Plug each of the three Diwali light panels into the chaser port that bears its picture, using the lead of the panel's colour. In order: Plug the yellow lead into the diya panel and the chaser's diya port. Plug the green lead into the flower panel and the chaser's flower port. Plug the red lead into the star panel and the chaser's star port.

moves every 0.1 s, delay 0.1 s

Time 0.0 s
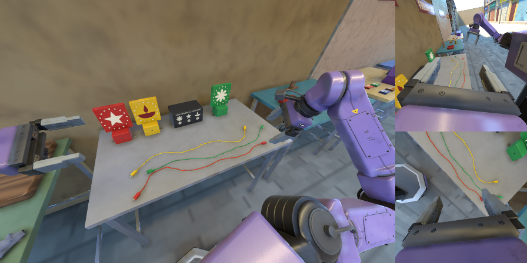C542 R570587344474591533517471594094e619594274 L429559307591507540536533413094e386537203 E466542

hold
B500500496
B500500484
B500500467
R502500500 L502500501 B500500451
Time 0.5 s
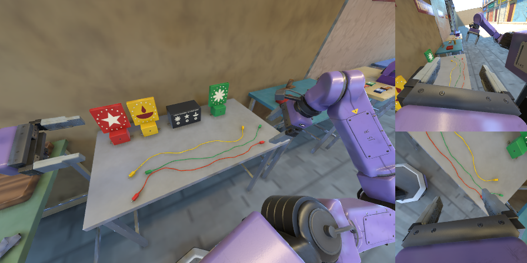C542 R570587344474591533517471594094e618594275 L430559307591507540536533413094e387537202 E466542

B500500440
B500500432
R501500499 B500500427
B500500427
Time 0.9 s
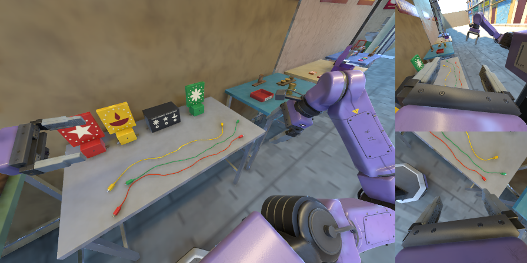C542 R570587344474591533517471594094e617594277 L430559307591507540536533413094e387537200 E466542

B500500431
B500500439
B500500450
B500500464
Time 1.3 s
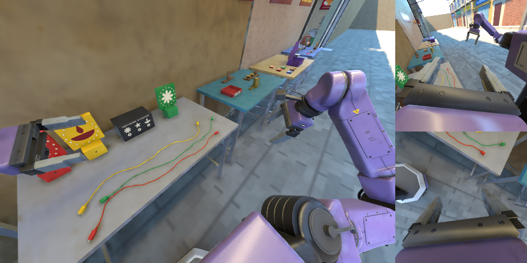C542 R571587343474591533517471594094e617594276 L430559307591507540536533413094e386537201 E466542

R498500500 B500500481
L498500499 B503500495
B514500503
R498500501 B528500507
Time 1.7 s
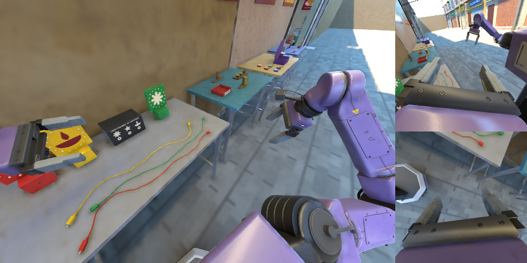C542 R570587344474591533517471594094e618594274 L430559307591507540536533413094e386537203 E466542

B543500510
B553501512
B560501513
B561501512
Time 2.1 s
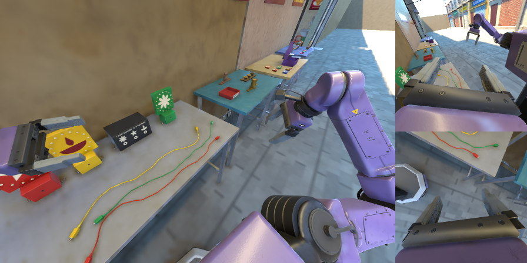C542 R570587344474591533517471594094e620594270 L429559307591507540536533413094e388537201 E466542

B559501511
R501499499 B552501511
B542500508
B529500505
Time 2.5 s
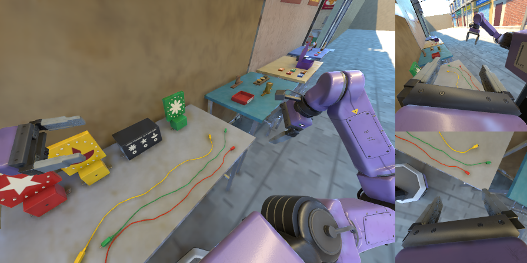C542 R570587344474591533517471594094e620594271 L430559306591507540536533413094e388537201 E466542

B514500503
hold
hold
hold
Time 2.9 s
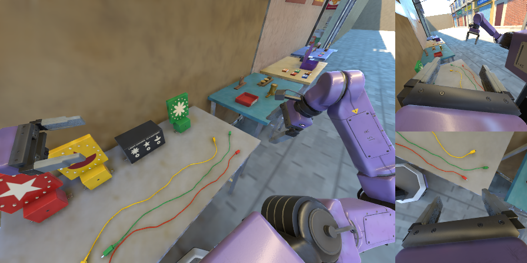C542 R570587344474591533517471594094e619594274 L430559307591507540536533413094e386537203 E466542

hold
L498501502
hold
hold
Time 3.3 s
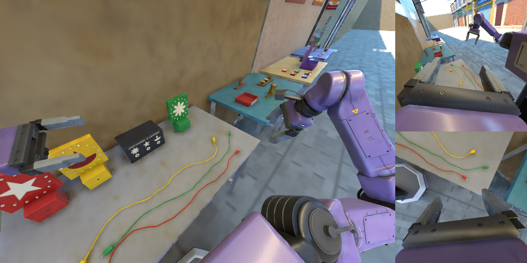C542 R570587344474591533517471594094e619594273 L430559306591507540536533413094e387537203 E466542

hold
hold
hold
E506500
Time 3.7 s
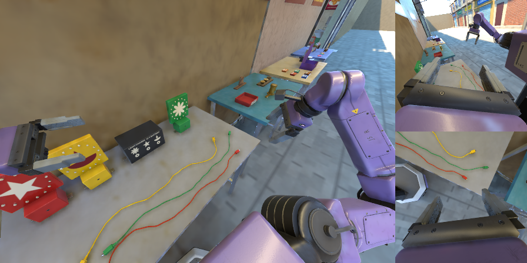C542 R570587344474591533517471594094e618594274 L429559307591507540536533413094e386537203 E466542

E527502
E556504
E581506
E588507
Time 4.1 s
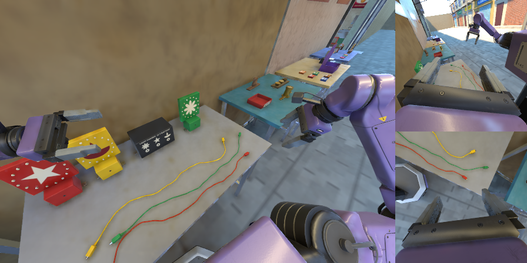C543 R585587334479591536529471591094e623594258 L440559315596507528524533409094e384537218 E474543

E571506
hold
hold
hold
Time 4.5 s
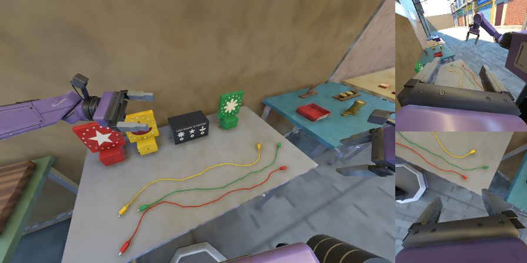C544 R611587306490591541553471579094e627593222 L467558328600507500498533406094e386536251 E490544

hold
hold
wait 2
R499502502500501500460 L500500501498497500460
R499504505500502500460 L500500501496494499460
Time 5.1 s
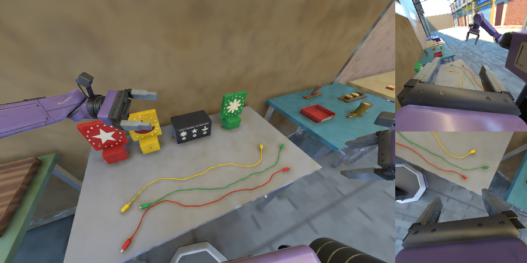C544 R612587304490591541554471579093e627593221 L468558329600507499497533406094e386536252 E491544

R498507509501504501460 L500500502493490499460
R497509512501505501478 L499499503491486498468
R495511514501506502500 L499499504490483497500
R495512514501506502500 L499499505490482497500
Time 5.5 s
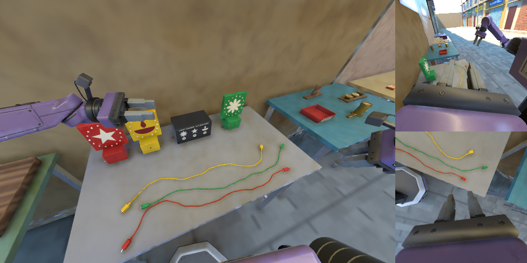C544 R611589308491590542558471576032e627594222 L468558330599506512511524404032e385535248 E491544

R495512514502506502500 L499500505490481497500
R495512514502506501500 L499500505490481497500
R495511514502507501500 L498501505490481497500
R495511513501507502500 L498501506491481496500
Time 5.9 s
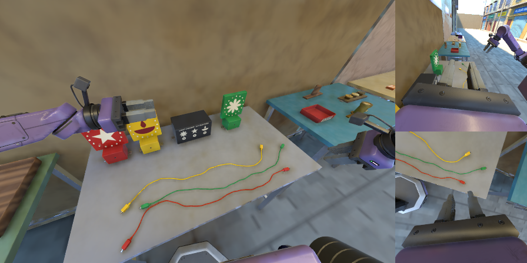C544 R609594313493590544565471570032e627596224 L468558331594505535534511407032e382534240 E491544

R495510513502506502500 L497503506491481496500
R495510512502506502500 L497504506491481496500
R495509512502506502500 L496505506491481496500
R495509511502506502500 L498507505491482497500e480531498
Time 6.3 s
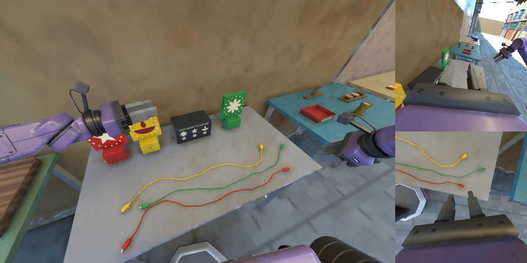C544 R607598318494589546571471564032e627598226 L467559334583505556556498417032e380536234 E491544

R495508510501505502500 L501510503491485498500e472553508
R496507509501505501500 L497508504493487498500e472563512
R497506508501505501500 L491506506494487497500
R497506508502505501500 L489507507494484497500
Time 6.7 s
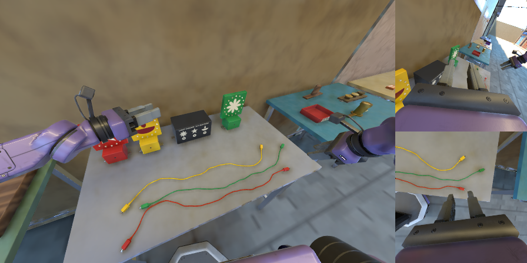C544 R606601322496588548576472559032e627599228 L467562335571510570570488430032e371552235 E491544

R497507508502505502500 L491509506492482496500
R497509509502506502500 L492512507492481496500
R497509510502506502500 L492514511491481495500
R496508511502506501500 L491517513491481495500
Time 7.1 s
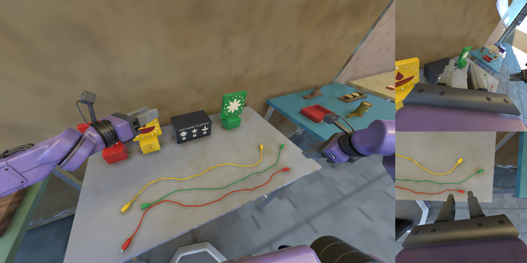C544 R605604325497587550581472552032e627600229 L463566338554514583583479449032e368563239 E491544

R496508510502506501500 L491519514491481495500
R496508510502506502500 L490521512491481496500
R497508509502506502500 L490521510491481496500
R497508509502506502500 L490522507492481496500
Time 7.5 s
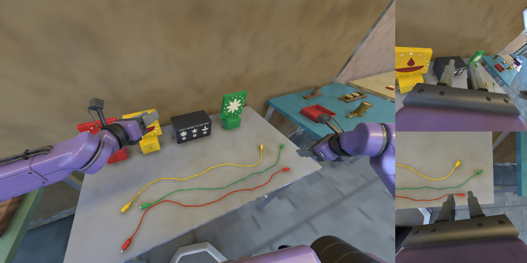C544 R603607329499585552585473545032e628600230 L460573343534522591591469473032e370561245 E491544

R497508509502507502500 L489522505492480495500
R497508509502507502500 L488523502492480495500
R497508509502506502500 L487524500492480495500
R497508509502506501500 L487525497492481496500
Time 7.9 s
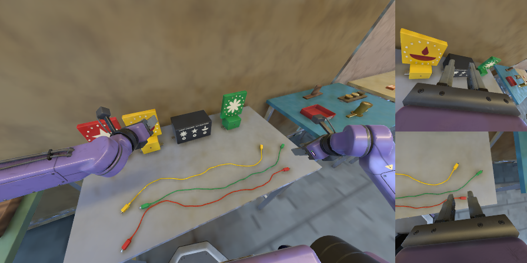C544 R602610332502584554589474537032e628601232 L455581344513530595592461500032e374558252 E491544

R497508509502506501500 L488526494492481496500
R497508509502506502500 L488528491492480496500
R497507509502506502500 L489528488492480496500
R498507509503506502500 L488528485492480496500
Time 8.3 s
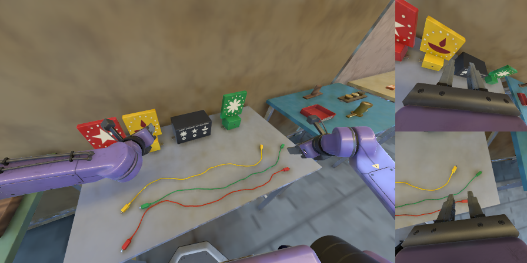C544 R601613336505583556592475529032e628601234 L451591342492539592587457526032e379555259 E491544

R498508509503506502500 L488527483493480496500
R497508508503506502500 L486527481493480496500
R497508508502506502500 L486526479493480496500
R497508508502506502500 L485525477493480496500
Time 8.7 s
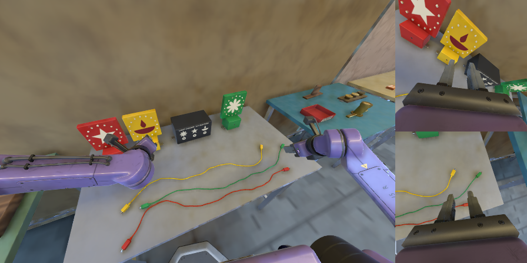C544 R600616339507581558595476521032e628601235 L446601336472548583575457550032e384552265 E491544

R497508509502506502500 L485524476494479496500
R497508509503506502500 L485523477494479496500
R497508509503506502500 L487522479494479496500
R497508509503506502500 L488522481494480496500
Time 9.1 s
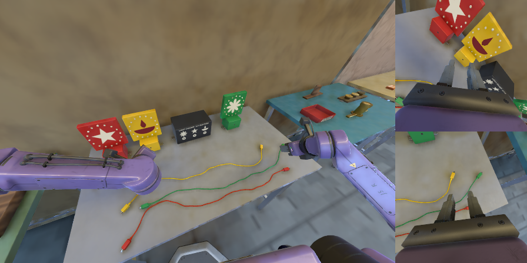C544 R599619342510579560597478513032e628601237 L441610327454556569556458571032e389551270 E491544

R497508509503506502500 L490521483494480496500
R497509508502506502500 L491520484495480496500
R497509508503505502500 L492519484495479496500
R497509509503505503500 L492518485495479496500
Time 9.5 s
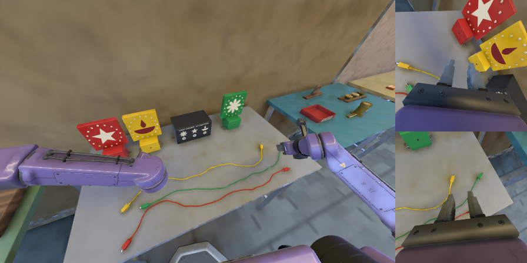C544 R598622345512578562598481505032e629600239 L437618321442563552534461586032e393552274 E491544

R497509509503506503500 L493517485494479496500
R496509509502506503500 L494517485494480496500
R496509509502506502500 L495517486494480496500
R496509509503505502500 L495516486495480496500
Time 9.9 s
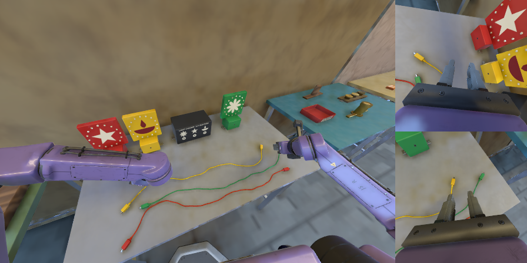C544 R597625349514576563599484497032e629600241 L434624315434569530508466594032e395556278 E491544

R497510509503505503500 L495515486495480496500
R497510509503505503500 L495514486494480496500
R497510510503506503500 L496514487494480496500
R496511510503506502500 L496513488494480496500
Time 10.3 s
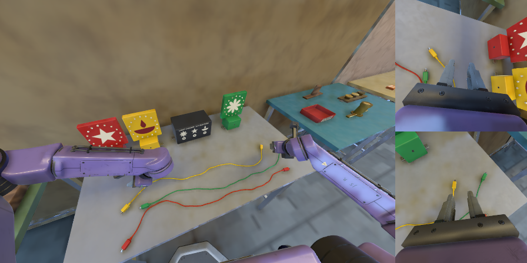C544 R596629352516574565599488490032e629598245 L433630310433574508482473595032e395561280 E491544

R496511511503506503500 L496513488494480496500
R496511510502506503500 L496513488494480496500
R496511510502505503500 L496513488494480496500
R496511510503505502500 L496512489494480497500
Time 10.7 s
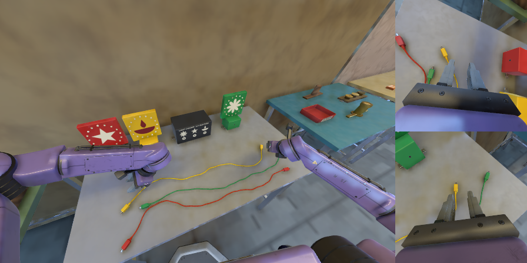C544 R594633356519573566598492481032e630595249 L431635306437576485457482588032e393566280 E491544

R496512511503505502500 L496511489493480497500e495511498
R496512511503506503500 L497511490493480497500e496509498
R496512512503506503500 L497510490494480497500
R496512511503505503500 L497510490494480497500
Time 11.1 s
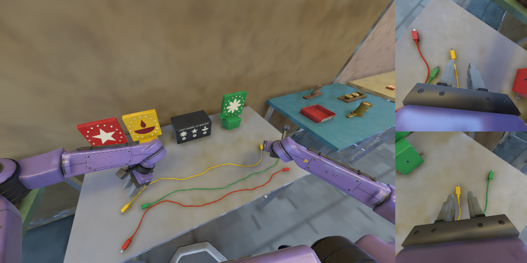C544 R593638360521571567597496474032e630589255 L430639302447577463435491575032e392571279 E491544

R496511511503505502500 L497509491494480497500
R497510509503504502500 L497508493494484497500
R497507507502503501500e493471520 L498506495496488498500
R498504504 L499503497498493499500
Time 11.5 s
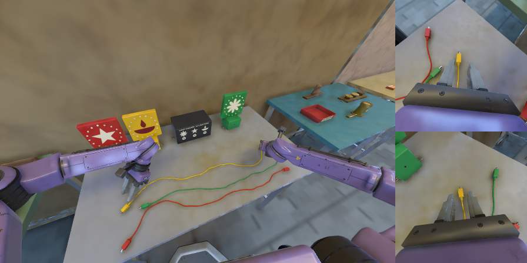C544 R592642364523569568595499468032e629577264 L429642299460575447419499559032e389576277 E491544

hold
hold
hold
hold
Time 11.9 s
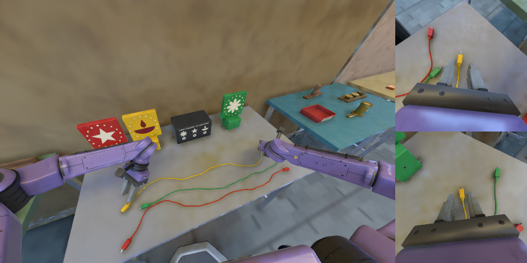C544 R591643365524569569595500468032e627573267 L429643298463574444416500555032e388578277 E491544

R501504505 L498504496
R503509509501500501500 L496509491500499499500
R504514513 L494515487
R504517513 L493517486499498500500
R504516511 L494517488
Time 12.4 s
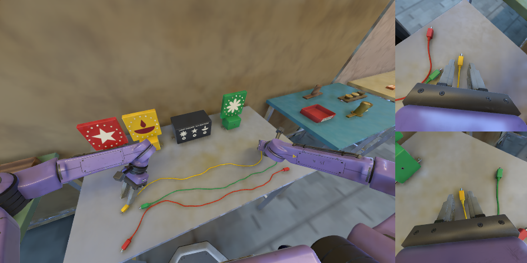C544 R592645368523569569595500468032e626570270 L428646296464575444416500554032e386580275 E491544

R503515508 L495515491500499500500
R502511505 L497512495
R500508503 L498509497
R500504502
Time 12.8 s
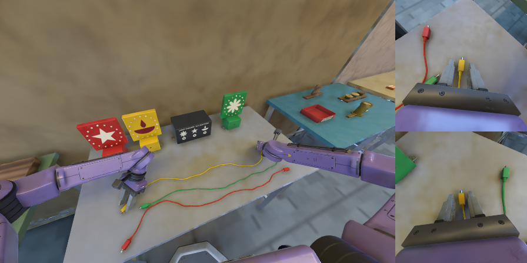C544 R594651371523569569595501468032e623568276 L426651292465574443415500553032e384584272 E491544

hold
R500500500
R500500499500500500468 L500500500500500500468
hold
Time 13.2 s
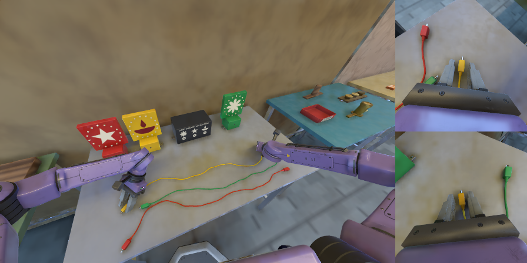C544 R594652372523568569595501468032e622568277 L425653292465574443415500553032e384585272 E491544

hold
hold
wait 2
R499495500 L500493501500503500500
R497490501500499500500 L500485504500507500500
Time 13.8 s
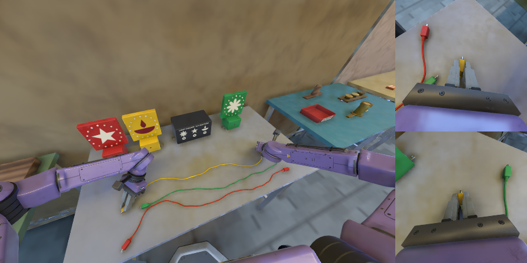C544 R594652372523568569595501468013e622568277 L425652292465574443415500553013e384585272 E491544

R493481502500497500500 L500478509500513500500
R488477503500495500500 L501476513500518500500
R481477504500493500500 L502479517500521500500
R474481505500493500500 L502484519500522500500
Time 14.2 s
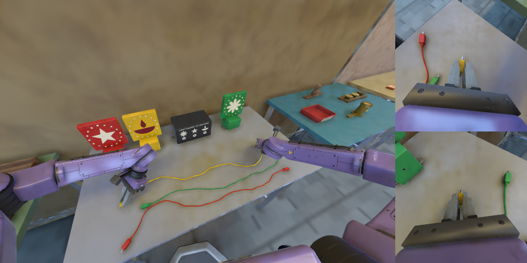C544 R590645372520568570596501472013e623567275 L426645295456575450426500567013e386578275 E491544

R470487507500493500500 L501489521500522501500
R467491508500492500500 L502492522500522500500
R466495507500492500500 L503494522500522500500
R466494507500492500500 L503495522500522500500
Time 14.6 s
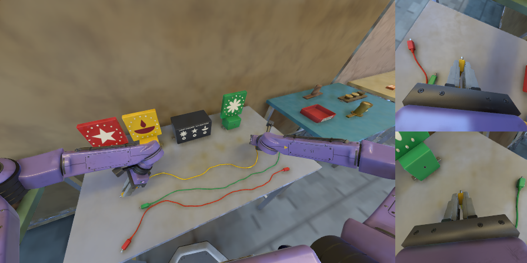C544 R580641375514568572598500481013e620563279 L426641303443574465448501585013e391571279 E491544

R466495506500492500500 L503496522500522500500
R467495506500492500500 L503496522500522500500
R466496505500492500500 L504497522500522500500
R466496505500492500500 L505497522501523500500
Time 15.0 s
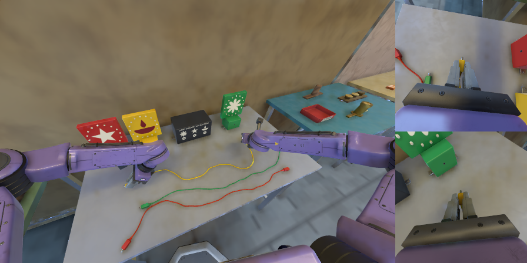C544 R567639377507568573600500491013e615560285 L428639311436574482474501596013e396566282 E491544

R466497503500492501500 L506498521501522500500
R466497502500492501500 L506498521501522500500
R466499500500491500500 L506498521500522500500
R465499500500491500500 L506498521500522500500
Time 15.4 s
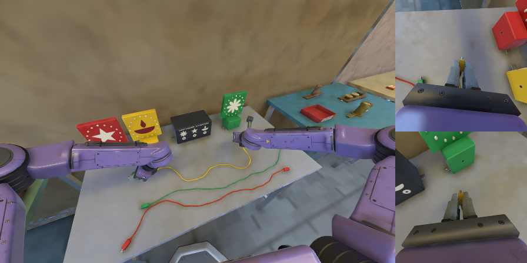C544 R554638379499568573600500501013e610558290 L430639319433574501502500600013e399564283 E491544

R465500498500491500500 L507499520500522499500
R465500497500492500500 L507500520500522499500
R465501496500491500500 L508500519500523500500
R466502495500491500500 L508501519500522500500
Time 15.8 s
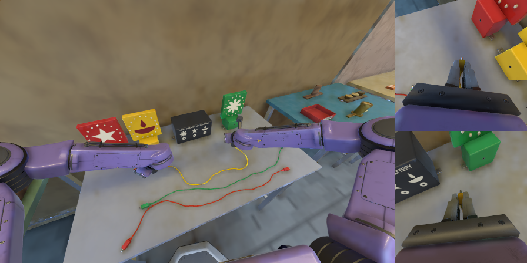C544 R542638378491569572599500512013e604556295 L432638327436575519530501595013e399562283 E491544

R467503494500491500500 L509501519501522500500
R467503494500492500500 L509502518501522499500
R468503496500492500500 L509502518500523500500
R470504499500492500500 L509503518500522500500
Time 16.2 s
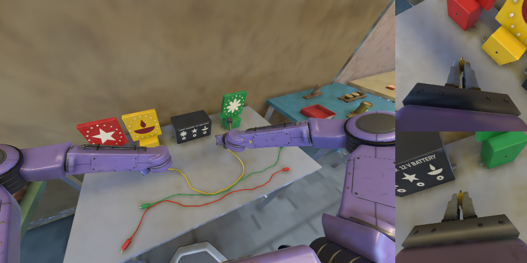C544 R529639376484569571597500523013e599556299 L436639334444574537556500583013e397562282 E491544

R475505503500493500500 L509503520500522500500
R479506506500494501500 L508504521500522500500
R483506510500496501500 L507505523500522500500
R486506512500496500500 L505507524500522499500
